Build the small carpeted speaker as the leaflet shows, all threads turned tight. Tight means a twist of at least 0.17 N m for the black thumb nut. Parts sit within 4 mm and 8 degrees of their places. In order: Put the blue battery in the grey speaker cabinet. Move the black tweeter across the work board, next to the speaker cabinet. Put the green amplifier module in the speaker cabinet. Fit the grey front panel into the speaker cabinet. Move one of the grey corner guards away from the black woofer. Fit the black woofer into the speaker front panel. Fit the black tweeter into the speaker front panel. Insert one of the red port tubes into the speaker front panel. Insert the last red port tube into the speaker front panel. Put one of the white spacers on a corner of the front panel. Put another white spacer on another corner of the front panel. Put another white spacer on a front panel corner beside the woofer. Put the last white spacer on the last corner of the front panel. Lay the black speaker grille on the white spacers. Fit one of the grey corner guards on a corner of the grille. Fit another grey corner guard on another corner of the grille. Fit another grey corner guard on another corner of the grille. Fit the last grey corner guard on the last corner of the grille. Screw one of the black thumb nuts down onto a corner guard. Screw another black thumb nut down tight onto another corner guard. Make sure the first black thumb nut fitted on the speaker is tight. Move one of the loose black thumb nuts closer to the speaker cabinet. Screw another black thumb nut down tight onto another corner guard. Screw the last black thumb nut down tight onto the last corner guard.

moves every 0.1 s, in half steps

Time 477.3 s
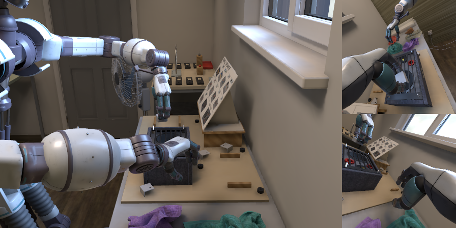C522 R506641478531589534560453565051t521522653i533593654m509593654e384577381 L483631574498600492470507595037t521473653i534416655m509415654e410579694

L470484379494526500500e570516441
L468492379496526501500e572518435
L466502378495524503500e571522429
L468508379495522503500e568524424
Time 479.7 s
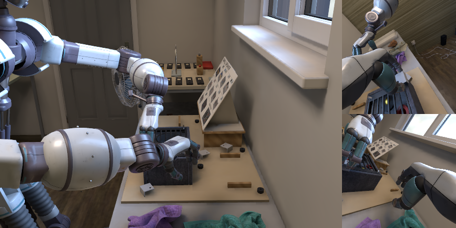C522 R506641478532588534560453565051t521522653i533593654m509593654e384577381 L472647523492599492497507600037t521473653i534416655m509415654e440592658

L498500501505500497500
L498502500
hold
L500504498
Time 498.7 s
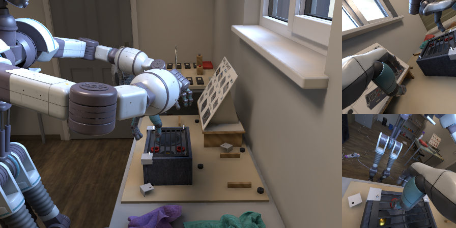C522 R471642538500600500406500533058t521518653i533597654m509597655e447573437 L508642634532588465442547566058t522482653i534403655m509403655e376584710

R498510409498426500500e500472494
R499510405498426500500e493476486
R496522398498426501500e489486477
R497536396498430501500e486482472
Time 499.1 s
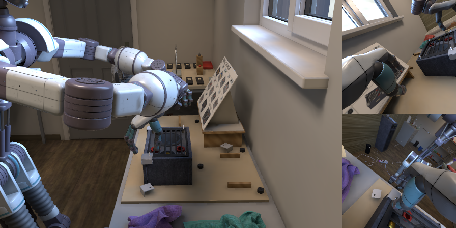C522 R470645518501600501402501480058t521518653i533597654m509597655e446569433 L508642634532588465442547566058t522482653i534403655m509403655e376584710

R499556419498446501500e490498481
R500572451498462500500e495518495
R497576479498480501500e500532506
R500560494e502526509
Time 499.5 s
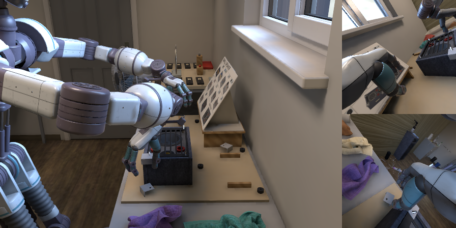C522 R470658506499600501412500452058t521518653i533597654m509597655e444572430 L508642634531588465442547566058t522482653i534403655m509403655e376584710

R502536500
R500518500499500498500
hold
R499500498
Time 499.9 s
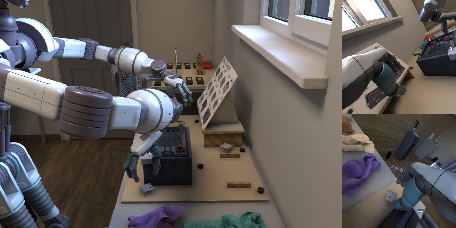C522 R470663506500600500412500452058t521518653i533597654m509597655e444574431 L508642634532588465442547566058t522482653i534403655m509403655e376584710

hold
hold
R504518501
R506538501500502502500
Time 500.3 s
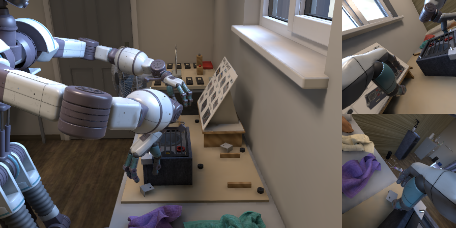C522 R470664506501600500412501452058t521518653i533597654m509597655e444574432 L508642634532588465442547566058t522482653i534403655m509403655e376584710

R502550500
R502548500500502500500
R500542500
R500536500e500514506
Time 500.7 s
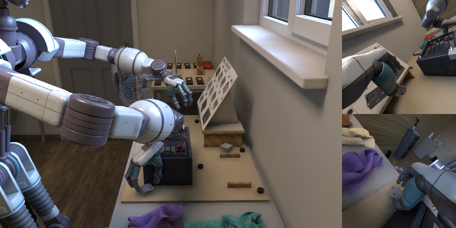C522 R471674506499600500412499453058t521518653i533597654m509597655e444581434 L508642634532588465442547566058t522482653i534403655m509403655e376584710

R500520500e501504504
hold
hold
hold
hold
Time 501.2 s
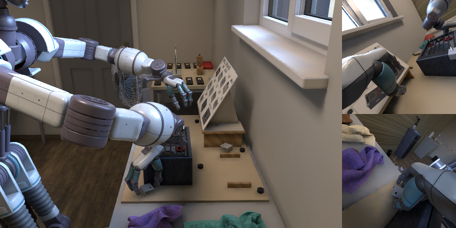C522 R471677506500600500412500453058t521518653i533597654m509597655e444581434 L508642634532588465442547566058t522482653i534403655m509403655e376584710

hold
Rt500503500i500497501m500496500
Rt500505500i500495501m500494500
Ri500495500m500494500
Rt500504500i500494500m500494500
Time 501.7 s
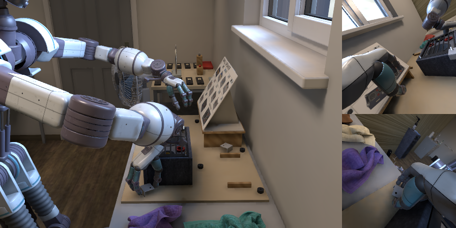C522 R471677506500600500412500453049t522523653i533592655m509591655e444581434 L508642634532588465442547566058t522482653i534403655m509403655e376584710

Rt500504500i500493500m500494500
Rt500504500i500494500m500494500
Rt500505500i500493500m500494500
Rt500500499i500493500m500499500
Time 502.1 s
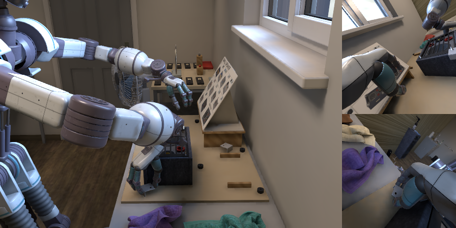C522 R471677506500600500412500453040t522525654i534585655m509585655e444581434 L508642634532588465442547566058t522482653i534403655m509403655e376584710

Rt500504499i500497499m500498499
Rt501512498i499495498m500495498
Rt502520496i499493497m499492497
Rt502521496i499492498m499491497
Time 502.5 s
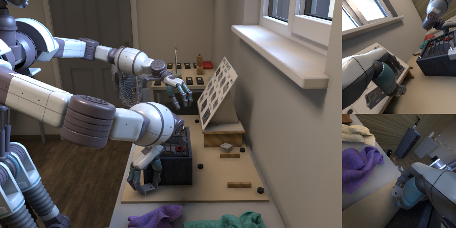C522 R471677506500600500412500453037t522527653i534585654m509585654e444581434 L508642634532588465442547566058t522482653i534403655m509403655e376584710

R500496500i499490498m499490497
R498472500500502500500
R496440499500508500500
R492412500500528500500m500491497e489460468
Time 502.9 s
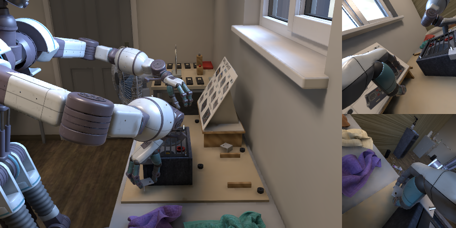C522 R470668506500600500410500457037t522527653i534584655m509584655e444579432 L508642634532588465442547566058t522482653i534403655m509403655e376584710

R485400501501550502500e480458456
R485402501501564504500e472464448
R487406501501568504500e466470446
R491414502503570505500e463472443
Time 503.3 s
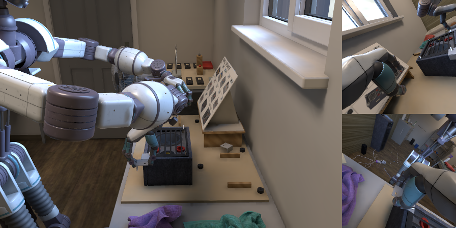C522 R467648507499600500400499501037t522527653i534584655m509584655e439570422 L508642634532588465442547566058t522482653i534403655m509403655e376584710

R495418503503572503500e459472442
R497424503503572503500e455476441
R499424504503572503500e450474442
R501428504503570503500e448476444
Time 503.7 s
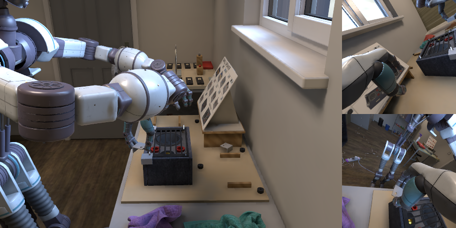C522 R466632508498600502414497551037t522527653i534584655m509584655e430564410 L508642634532588465442547566058t522482653i534403655m509403655e376584710

R505430505504570501500e446476445
R506434508506572501500e445476447
R512436509506572501500e445474449
R518438511506572500500e447474456
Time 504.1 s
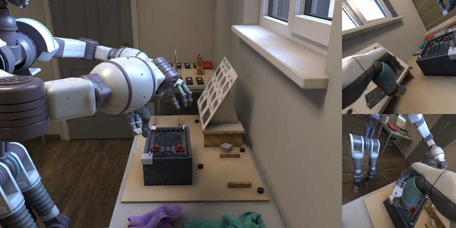C522 R468618510499600505450495586037t522527653i534584655m509584655e419559400 L508642634532588465442547566058t522482653i534403655m509403655e376584710

R523440514504572499500e453472464
R531446516504570499500e462470472
R540456520504570499500e472472481
R552470521505572497500e480472489
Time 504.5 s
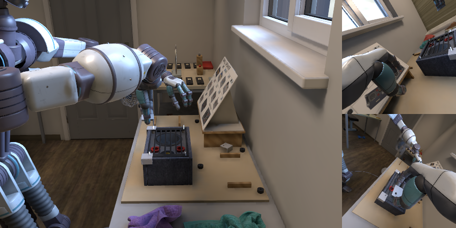C522 R475607513503600506499494600037t522527653i534584655m509584655e411552394 L508642634532588465442547566058t522482653i534403655m509403655e376584710

R558488523503572497500e492470498
R559506521503568495500e501472504
R555518518503564495500e508476508
R551530517501562494500e516486512
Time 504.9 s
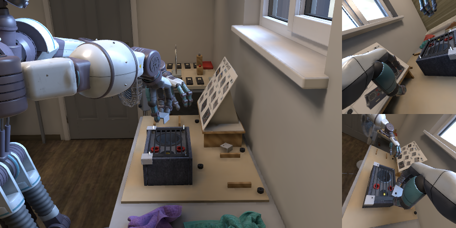C522 R487609517507600505546492589037t522527653i534584655m509584655e412546395 L508642634531588465442547566058t522482653i534403655m509403655e376584710

R548536516501560496500e525518516
R548544514501562494500e531552518
R549556512500566494500e541562527
R549564512500570494500e550554539
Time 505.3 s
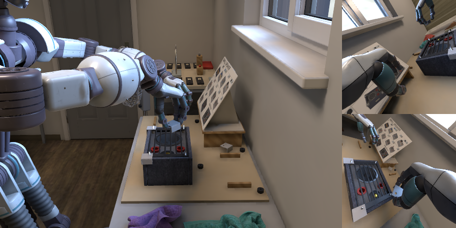C522 R497619520510600501580491559037t522527653i534584655m509584655e418554400 L508642634531588465442547566058t522482653i534403655m509403655e376584710

R550568513500572494500e557548551
R549580512500570494500e561554561
R547590510498568493500e563560569
R539588508497556495500e556556565
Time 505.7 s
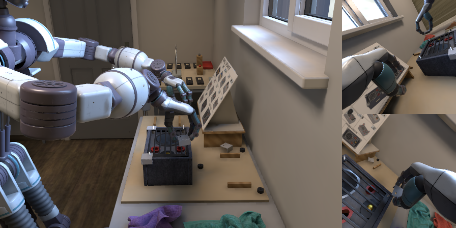C522 R507635522511599496599489513037t522527653i534584655m509584655e430564412 L508642634532588465442547566058t522482653i534403655m509403655e376584710

R526572504497538495500e537544548
R515550499497520497500
R506524500499508498500
R500512498
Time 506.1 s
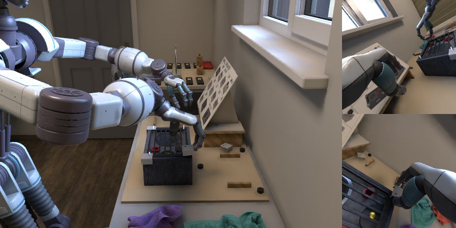C522 R510644522512599494599488500037t522527653i534584655m509584655e436571418 L508642634532588465442547566058t522482653i534403655m509403655e376584710

hold
hold
hold
R501510502502500500500
